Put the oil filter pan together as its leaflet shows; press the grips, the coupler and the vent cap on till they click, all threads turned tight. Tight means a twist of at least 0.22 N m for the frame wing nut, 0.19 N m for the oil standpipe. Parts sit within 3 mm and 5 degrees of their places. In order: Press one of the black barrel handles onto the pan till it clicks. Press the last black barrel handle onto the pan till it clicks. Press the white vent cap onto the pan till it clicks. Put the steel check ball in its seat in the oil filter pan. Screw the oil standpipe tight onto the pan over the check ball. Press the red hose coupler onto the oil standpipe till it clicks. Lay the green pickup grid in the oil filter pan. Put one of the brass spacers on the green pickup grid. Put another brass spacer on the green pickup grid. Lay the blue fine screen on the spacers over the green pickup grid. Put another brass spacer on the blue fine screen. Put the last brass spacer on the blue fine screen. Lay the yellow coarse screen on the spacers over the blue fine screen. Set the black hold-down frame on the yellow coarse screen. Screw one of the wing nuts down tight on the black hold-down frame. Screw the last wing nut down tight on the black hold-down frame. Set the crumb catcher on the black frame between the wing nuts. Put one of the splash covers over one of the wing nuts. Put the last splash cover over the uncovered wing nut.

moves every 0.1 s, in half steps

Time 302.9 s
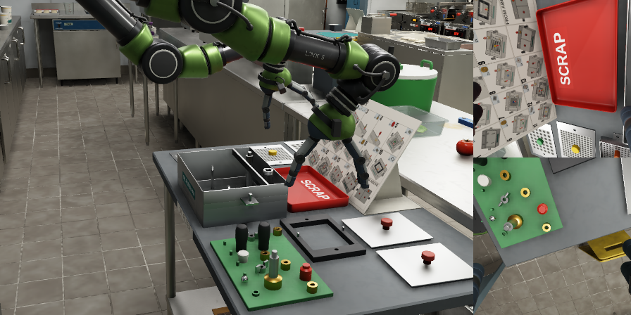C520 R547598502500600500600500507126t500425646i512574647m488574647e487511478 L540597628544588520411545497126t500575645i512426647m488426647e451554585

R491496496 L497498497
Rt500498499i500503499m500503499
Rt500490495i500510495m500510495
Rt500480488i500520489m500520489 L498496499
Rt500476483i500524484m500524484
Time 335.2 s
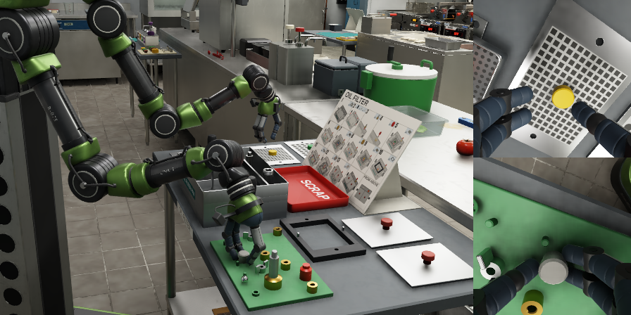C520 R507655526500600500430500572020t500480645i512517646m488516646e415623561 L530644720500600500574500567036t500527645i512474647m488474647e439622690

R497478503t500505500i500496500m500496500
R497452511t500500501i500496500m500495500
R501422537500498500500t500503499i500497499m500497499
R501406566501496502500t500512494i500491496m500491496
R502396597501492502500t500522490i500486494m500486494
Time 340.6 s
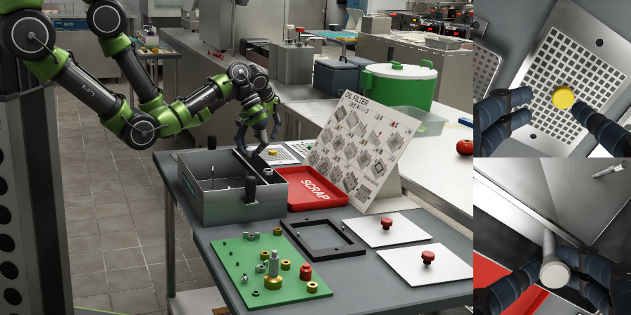C520 R512633644494600504414492551009t500486643i512512645m488512645e432605607 L530644720500600500574500567036t500527645i512474647m488474647e439622690

hold
Rt500519491i500486494m500485494
hold
hold
R495510495t500515494i500488496m500487496
R495506495t500506498i500494499m500494499
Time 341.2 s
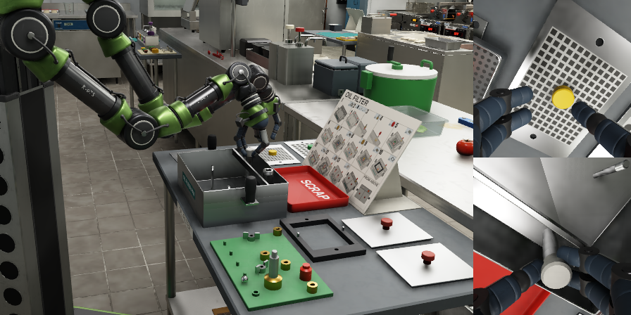C520 R512633644493600504415492551009t500486643i512513645m488513645e432605607 L530644720500600500574500567036t500527645i512474647m488474647e440622690

R495506495t500499500i500500501m500499500
R495506495t500498500i500501500m500501500
Rt500497500i500503500m500503500
R497500497t500497500i500504499m500503499
R497476497t500493501i500507500m500507500
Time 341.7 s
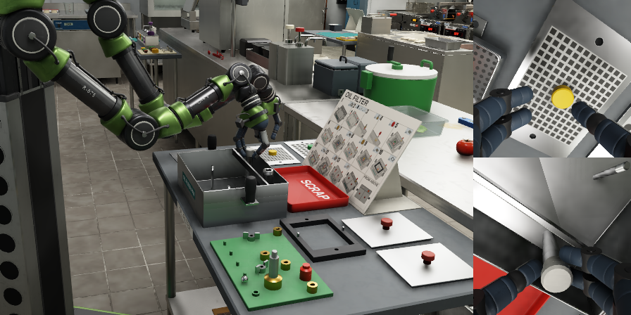C520 R512634644493600504415492551016t500483643i512515645m488517645e432605607 L530644720500600500574500567036t500527645i512474647m488474647e439622690

R496454493t500495502i500504501m500503501
R495436481500502500500t500502500i500499501m500497500
R496436460500508500500t500513496i500489498m500488497
R496452420499514498500t500520492i500483495m500482494
R495472386499522498500t500517493i500486495m500486495
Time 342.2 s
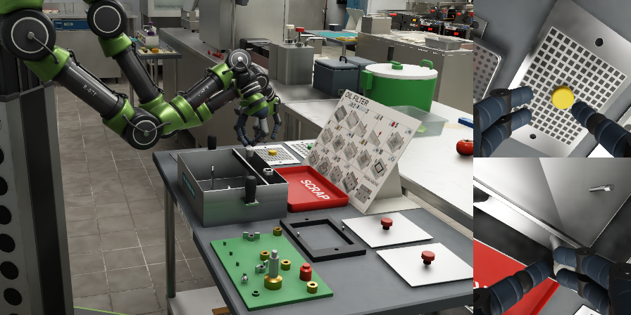C520 R512622635494600504417493556000t500493639i512507643m488508642e434604606 L530644720500600500574500567036t500527645i512474647m488474647e439622690

R492484357499526498500t500490505i500509503m500508503
R493486345498530499500t500485507
R491488339498532499500
R491488337498532499500
R491488337498532499500
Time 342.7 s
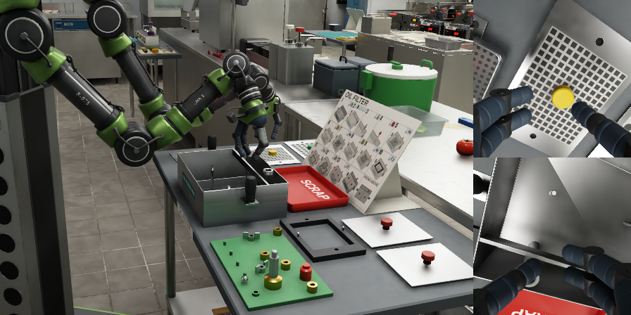C520 R511620602496600505432494573019t500481645i512518646m488518646e433611592 L530644720500600500574500567036t500527645i512474647m488474647e439622690

R492490335496532499500
R492494335496532499500
R492498335496532499500
R492502337498530499500
R493508339498530499500
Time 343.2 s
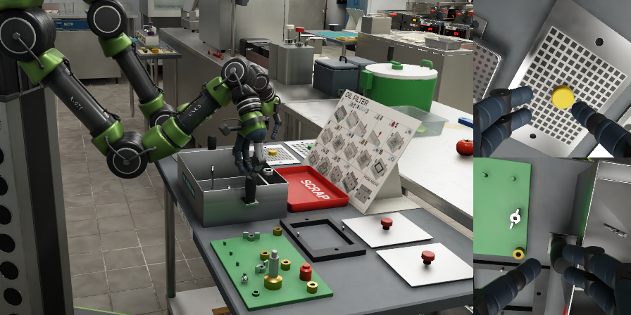C520 R510619566498600504451496587020t500481645i512518647m488518646e433613577 L530644720500600500574500567036t500527645i512474647m488474647e439622690

R492528343498530499500
R491550347496530499500
R490566352496530499500
R491572354496528499500
R493572355496528499500
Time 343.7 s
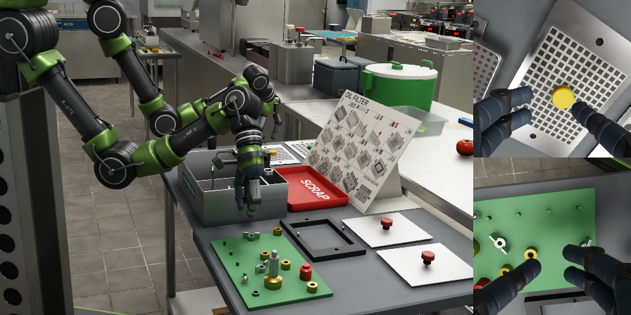C520 R509631533499600502472498596020t500481645i512518647m488518646e430615563 L530644720500600500574500567036t500527645i512474647m488474647e439622690

R493574355496528499500
R494572359497528497500
R493568370497526497500
R494558398497520497500
R496548429498514499500
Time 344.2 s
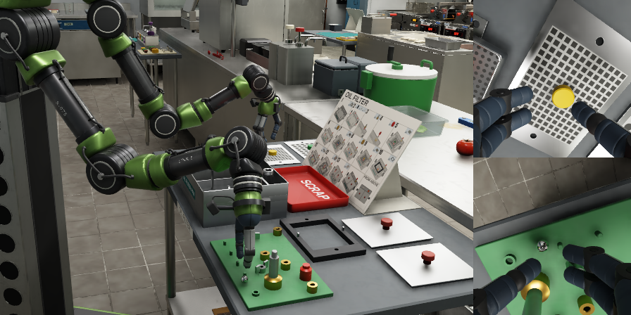C520 R508646505500600501490499600020t500481645i512518647m488518646e429614553 L530644720500600500574500567036t500527645i512474647m488474647e439622690

R496530462
R498512484
hold
hold
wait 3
R499498502
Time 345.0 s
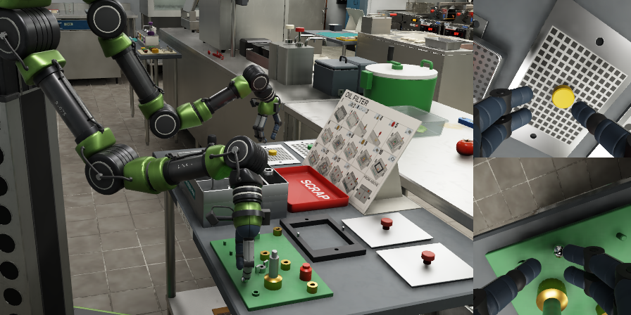C520 R508649502500600500492500600020t500481645i512518647m488518646e429613551 L530644720500600500574500567036t500527645i512474647m488474647e439622690

hold
hold
hold
R496512507
R493528512
R491542513
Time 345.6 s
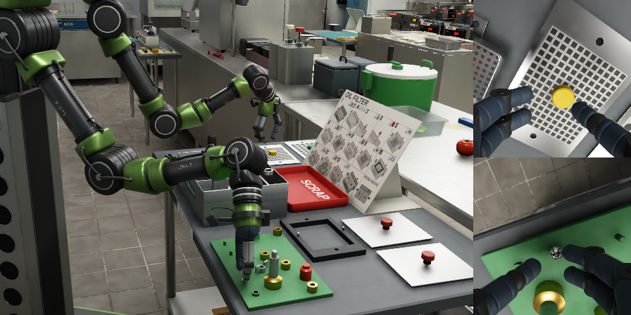C520 R508650503500600500492500600020t500481645i512518647m488518646e428614552 L530644720500600500574500567036t500527645i512474647m488474647e439622690

R493544506t500503500i500496500m500497500
R497532503498500501500t500504500i500495500m500496500
R498518501t500504500i500495500m500497501
R496512501t500504500i500495500m500497501
Rt500505500i500495500m500496501
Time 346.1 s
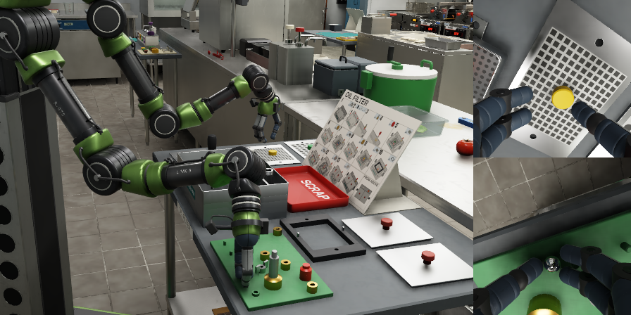C520 R508655504500600499493501600014t500483646i512516647m488513646e427615552 L530644720500600500574500567036t500527645i512474647m488474647e439622690

Rt500505500i500495500m500495500
Rt500506500i500494500m500495500
Rt500506500m500494500
R496510499t500507499i500493499m500494499
R496492501t500508499m500496500
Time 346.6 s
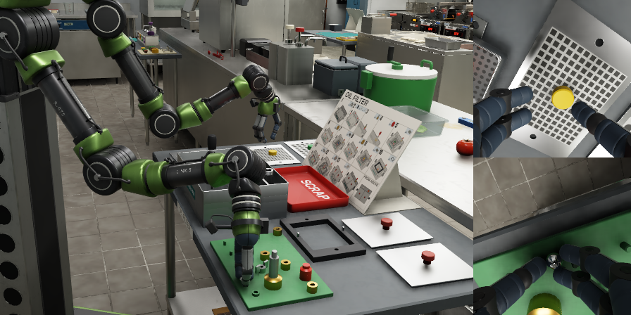C520 R508655504500600499493501600008t500486647i512516648m488508647e427615552 L530644720500600500574500567036t500527645i512474647m488474647e439622690

R498468507t500503499i500492499
R501442527502494499500t500504498i500495498m500498499
R508422554500488500500t500507496i500493496m500496497
R512420592500480500500t500511495i500491496m500495497
R517424622500474500500
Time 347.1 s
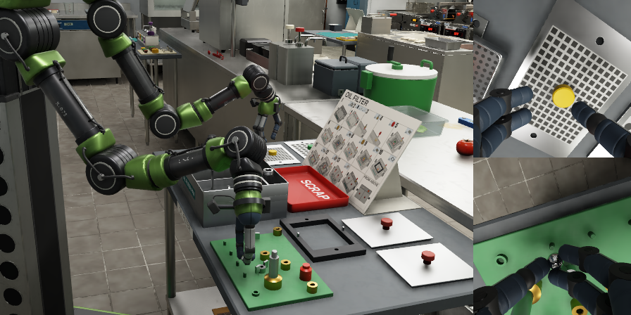C520 R509644512500600499487501599001t500490645i512515647m488502645e428615555 L530644720500600500574500567036t500527645i512474647m488474647e439622690

R522430639500470500500i500489496m500499500
R523432645501468502500t500508497
R524432647502468501500t500507497
R524430647502466501500
R524430647502466499500
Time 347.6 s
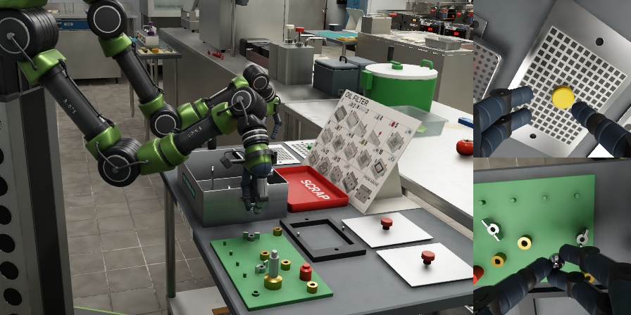C520 R514629543500600499464501593001t500491645i512515648m488502645e432614567 L530644720500600500574500567036t500527645i512474647m488474647e439622690

R524434649500466500500
R523450653502466499500
R524468655502466499500t500505498i500490496m500502501
R524494657502466499500
R524512657500466500500i500489496
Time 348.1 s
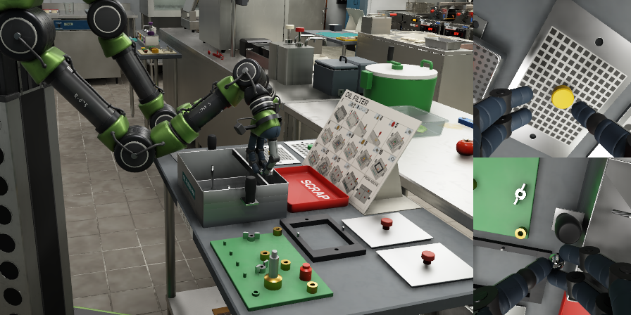C520 R519619573500600499443501582001t500491645i512515648m488502645e437610581 L530644720500600500574500567036t500527645i512474647m488474647e439622690

R523528653501466502500
R522534641502468499500
R516540608502476499500i500488495m500501500
R509540572502484499500t500507497m500500501
R503528534i500487495m500499500
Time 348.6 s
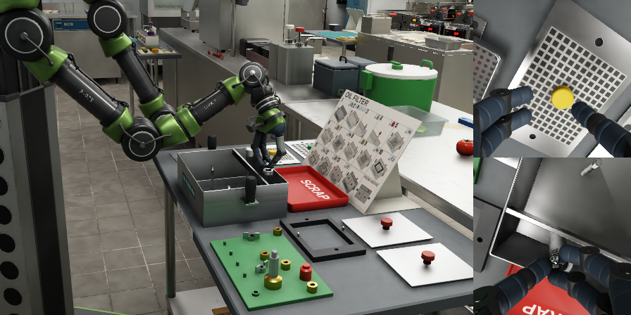C520 R524627605499600499425500567001t500490645i512515647m488502645e437607592 L530644720500600500574500567036t500527645i512474647m488474647e439622690

R501514512t500506498i500489496m500501501
Rt500505498i500490496m500502500
hold
Rt500506498i500488495m500501500
Rt500507497i500487495m500499500
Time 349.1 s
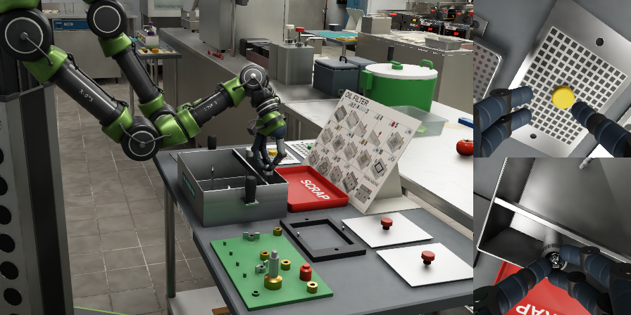C520 R525629606499600499425500566001t500491645i512515647m488503645e436607593 L530644720500600500574500567036t500527645i512474647m488474647e439622690

R500504500
R504506501
R504506501i500488495m500501500
R498498499
hold
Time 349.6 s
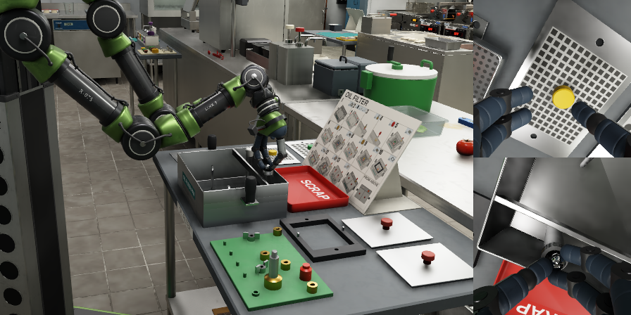C520 R525629607499600499425500566001t500491644i512516647m488502645e437607593 L530644720500600500574500567036t500527645i512474647m488474647e439622690

hold
hold
hold
hold
Rt500503499i500489496m500502501
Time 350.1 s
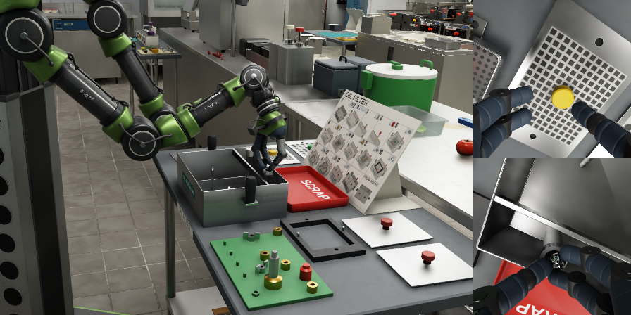C520 R525629607499600500425500566001t500491645i512516647m488502645e437607593 L530644720500600500574500567036t500527645i512474647m488474647e439622690

R501498498
R503500497
R503502497
Rt500504499m500501501
R499498498t500505498i500487495m500500501
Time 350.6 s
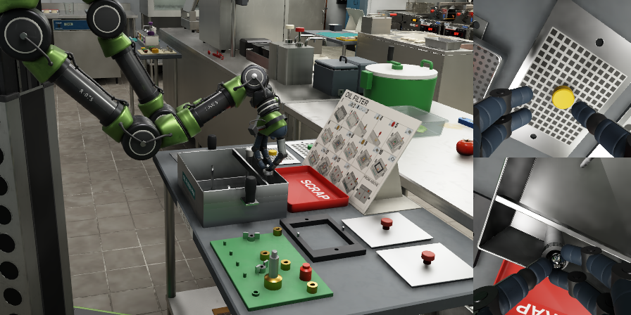C520 R525629606499600500425500566001t500491645i512517647m488503646e437607593 L530644720500600500574500567036t500527645i512474647m488474647e439622690

Rm500499500
hold
hold
hold
hold
R501500498t500503499i500492497
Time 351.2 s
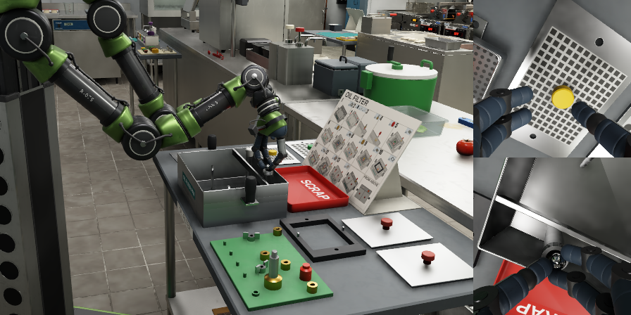C520 R525629606499600500425500566001t500491645i512517647m488503646e437607593 L530644720500600500574500567036t500527645i512474647m488474647e439622690

Rt500501500i500499500
R501502498t500499500i500501500m500501500
Rt500497500i500502500m500503500
Rt500496500i500503499m500505500
Rt500494500i500504499m500509501
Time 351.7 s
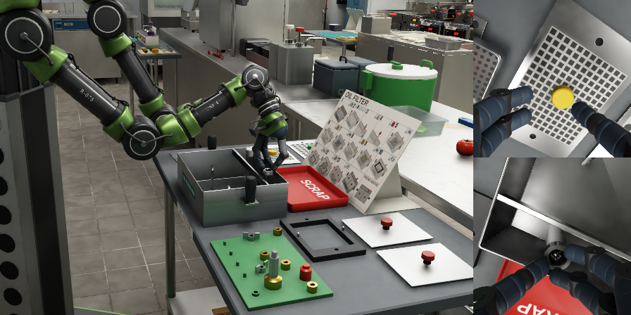C520 R526629606499600500425500566007t500488645i512520647m488505645e437607593 L530644720500600500574500567036t500527645i512474647m488474647e439622690

Ri500503499m500514501
Rt500496501i500500499m500515502
Ri500496500m500513502
Ri500494500m500510502
Rm500506501
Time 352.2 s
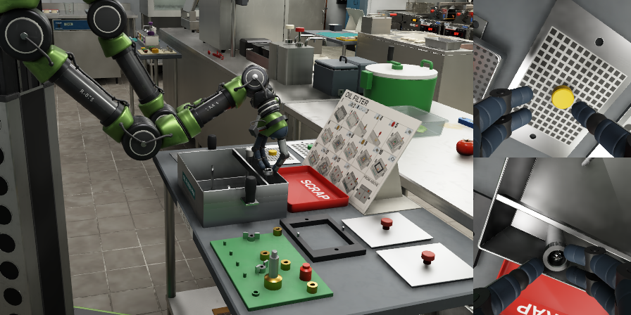C520 R526629606499600500425500566020t500483646i512519647m488521647e437607593 L530644720500600500574500567036t500527645i512474647m488474647e439622690

Rm500498500
Ri500496500m500495500
R498488492t500490500i500506500m500504500
R499470480t500484500i500515499m500512500
R498456451500502500500
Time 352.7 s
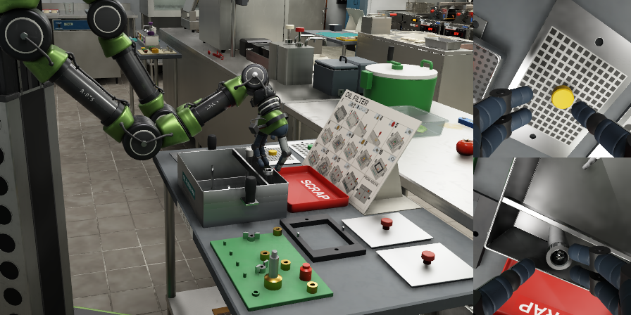C520 R526627605499600500425500566037t500472646i512527647m488526647e437607592 L530644720500600500574500567036t500527645i512474647m488474647e439622690

R496452412500504500500i500509499
R492458374500506500500i500502500
R492464351500508500500
R491472339500508500500
R494484334500508500500
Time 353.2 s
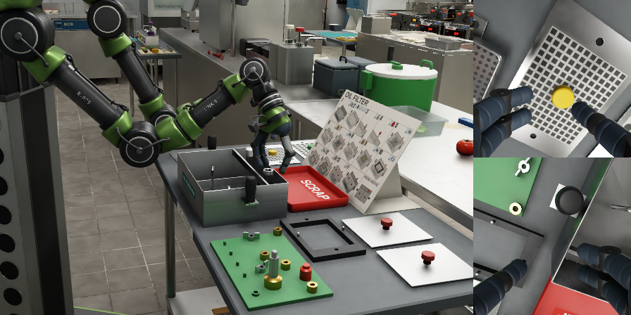C520 R525619576499600500428500569047t500467646i512532647m488531647e439607581 L530644720500600500574500567036t500527645i512474647m488474647e439622690

R494500334499508498500
R492514335499508498500
R492524335499508498500
R492528335500508500500
R492530335500508500500
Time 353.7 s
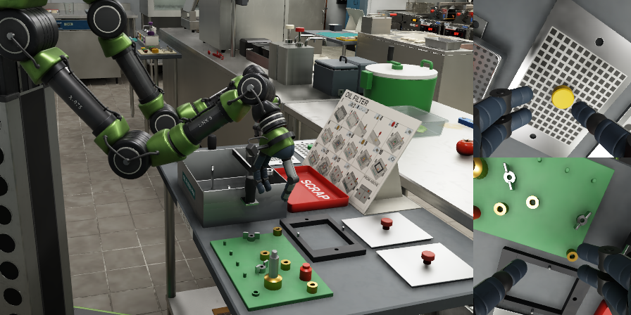C520 R525623541500600500432500573047t500467646i512532647m488531647e438609565 L530644720500600500574500567036t500527645i512474647m488474647e439622690

R492530337499508498500
R493530339499506498500
R492530343499506498500
R493528363499506498500
R493524394498506499500
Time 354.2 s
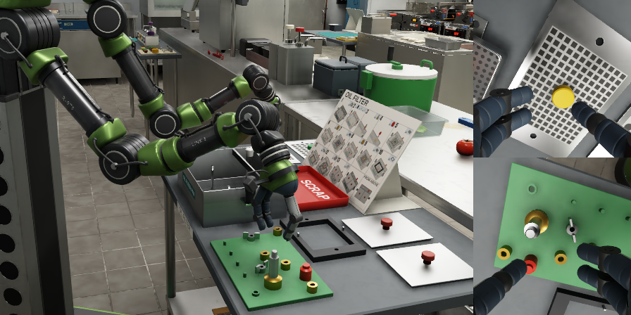C520 R524629510500600501436499576047t500467646i512532647m488531647e437606550 L530644720500600500574500567036t500527645i512474647m488474647e439622690

R495516433
hold
R497500490
hold
hold
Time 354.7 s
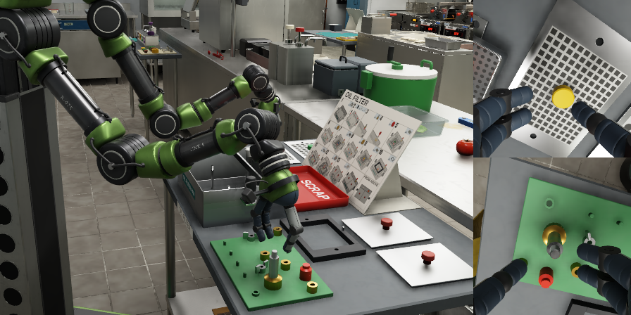C520 R523631501500600500437500577047t500467646i512532647m488531647e437605546 L530644720500600500574500567036t500527645i512474647m488474647e439622690

hold
R499518502
R499538504502500499500
R499560504
R499570502
R498578501
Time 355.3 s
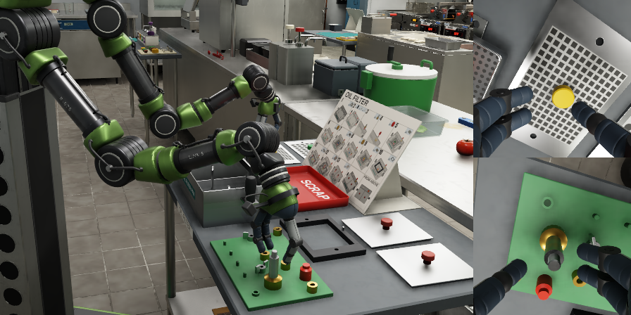C520 R524640502500600501437500577047t500467646i512532647m488531647e435607547 L530644720500600500574500567036t500527645i512474647m488474647e439622690

R498576501500500500500
R498568501
R496558501t500505500i500496500m500495500
R496538501t500506500i500495500
Rt500506500i500495500m500494500
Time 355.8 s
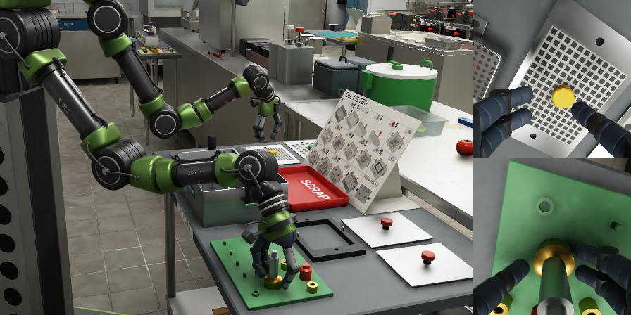C520 R524654502500600501437499577040t500471646i512529647m488528647e433609548 L530644720500600500574500567036t500527645i512474647m488474647e439622690

R498504501t500506500i500495500m500494500
Rt500506500i500495500m500494500
Rt500506500i500495500m500494500
Rt500501500i500500499m500498500
Rt500507497i500495498m500495498
R498496501t500514495i500490497m500491497
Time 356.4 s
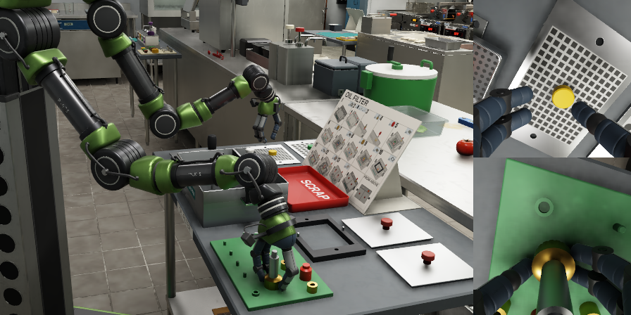C520 R524655502500600501437500577032t500475646i512526647m488523647e433609548 L530644720500600500574500567036t500527645i512474647m488474647e439622690

R498474509500498500500t500518493i500486497m500487496
R498450523500494500500
R500428562500486500500i500486496
R500420603500476500500t500515495m500487496
R500420636501468502500
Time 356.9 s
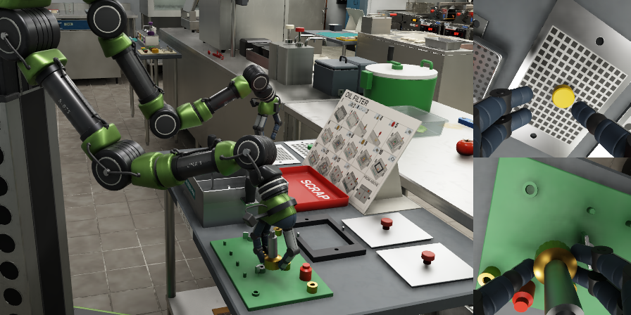C520 R524645511500600500431500573028t500478645i512525647m488522647e432611552 L530644720500600500574500567036t500527645i512474647m488474647e439622690

R501424655502464501500
R503428661503462503500
R501430663503460503500
R501430663503460503500
R502430665502460501500
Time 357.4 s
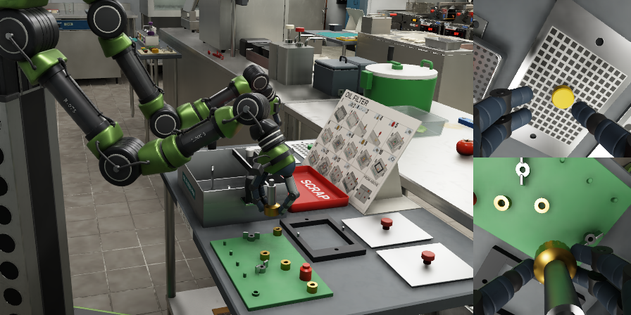C520 R524631541499600501415498553028t500478645i512525647m488522647e433612564 L530644720500600500574500567036t500527645i512474647m488474647e439622690

R502432665502460501500
R502438665501460502500
R503460669501460504500
R503484671503460503500
R501508669503460503500
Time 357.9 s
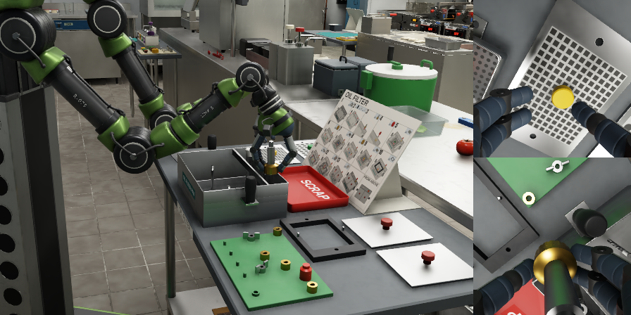C520 R525619581497600500403497523028t500478645i512525647m488522647e437609578 L530644720500600500574500567036t500527645i512474647m488474647e439622690

R500522657502462501500
R499530624502470499500
R499534585502480499500
R499526544502490499500
hold
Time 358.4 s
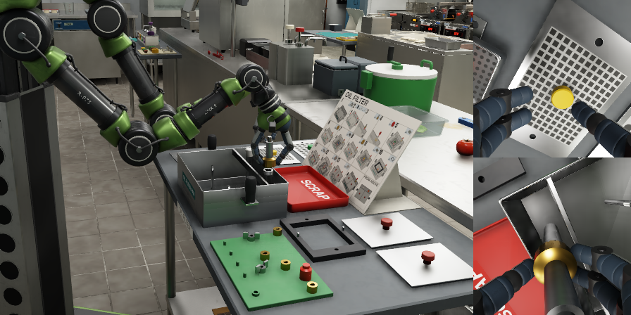C520 R525625607495600500400495502028t500478645i512525647m488522647e436609588 L530644720500600500574500567036t500527645i512474647m488474647e439622690

hold
hold
hold
hold
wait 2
R495498497
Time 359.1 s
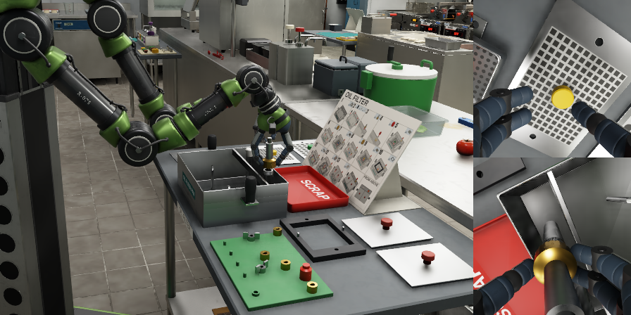C520 R525626607496600501400496502028t500478645i512525647m488522647e436609588 L530644720500600500574500567036t500527645i512474647m488474647e439622690

hold
hold
Rt500514496i500485495m500486495
hold
hold
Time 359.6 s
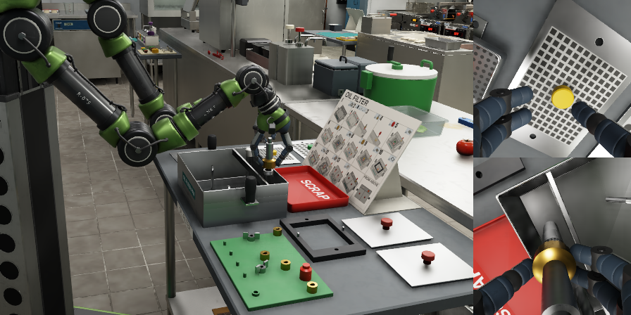C520 R525626607496600501400496502028t500477645i512525646m488522646e436609588 L530644720500600500574500567036t500527645i512474647m488474647e439622690

R498498499499500502500
R498502499495500505500
R498506499495498505500
R498508499
R498510499
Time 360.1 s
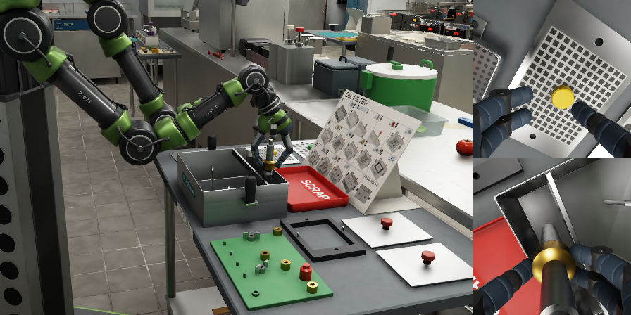C520 R525627607493600498400493501028t500477645i512524646m488521646e436609588 L530644720500600500574500567036t500527645i512474647m488474647e439622690

R498512499
R498512499
R498508499
hold
hold
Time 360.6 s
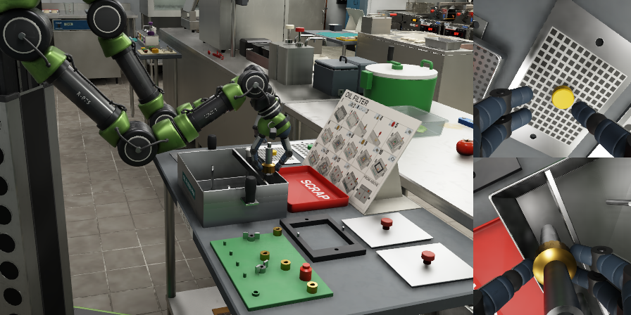C520 R525630607493600498400493501028t500478645i512525646m488522646e436609588 L530644720500600500574500567036t500527645i512474647m488474647e439622690

R499500496500534500500
R499500496500566500500
R499500496500592500500
R498500494500592500500t500511497i500489497m500490497
R499498496500566500500t500504499i500496499m500497499
